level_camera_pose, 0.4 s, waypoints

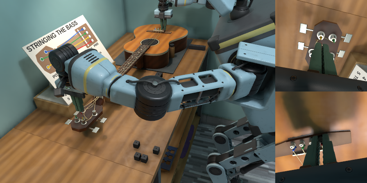R 134 550 1472, 0 100 0, 91 0 -41, 8. L -253 514 631, 0 100 1, -91 -1 41, 2. Base. Camera 676, -4 59 81, 100 8 0
R534637618500600500591500459008 L437628408500600501409499541002 B500500500

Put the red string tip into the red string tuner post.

R534637618501600500592499460023 L437630409500600501409499541000
